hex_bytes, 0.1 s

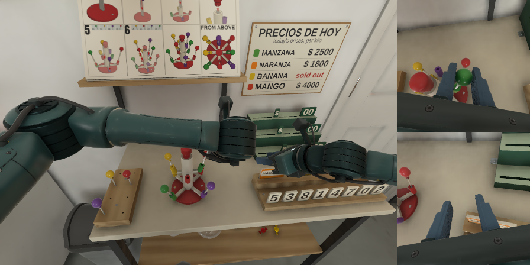R 208 362 375, -35 64 69, 89 0 45, 37. L 36 303 371, -12 66 74, 95 30 -11, 24. Base. Head -5 35. Camera 498, 0 58 82, 100 0 0

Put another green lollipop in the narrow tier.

800800800800800800AA67EF8088157F282480FD29800800800800800
